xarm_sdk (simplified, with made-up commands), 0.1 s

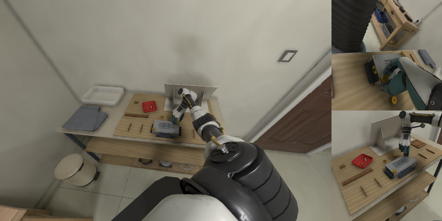R 417 -473 80, 0 -1 -100, 7 100 -1, 30, tips 15 24 124, 23 69 125, 6 69 125, -10 40 66, -21 39 59. Base. Head -39 45. Camera 54 -57 760, 54 -44 -71, -63 -78 0
arm.set_servo_cartesian([417.1, -473.3, 79.6, -179.6, 0.2, 175.7])
arm.set_gripper_position(262)
arm.move_thumb(15.2, 24.2, 124.2)
arm.move_index(23.3, 69.1, 124.9)
arm.move_middle(5.9, 68.6, 125.0)
arm.move_ring(-9.8, 40.4, 66.1)
arm.move_little(-21.3, 38.6, 59.1)
base.move(0.0, 0.0, 0.0)
head.move(-39.0, 45.4)

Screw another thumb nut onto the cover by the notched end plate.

arm.set_servo_cartesian([416.6, -473.8, 79.9, -179.8, -0.1, 174.2])
arm.set_gripper_position(176)
arm.move_thumb(15.2, 28.1, 124.2)
arm.move_index(23.3, 61.9, 125.0)
arm.move_middle(6.0, 64.0, 125.0)
arm.move_ring(-9.9, 40.5, 65.9)
arm.move_little(-20.8, 38.8, 58.4)
base.move(-0.1, -0.2, 0.0)
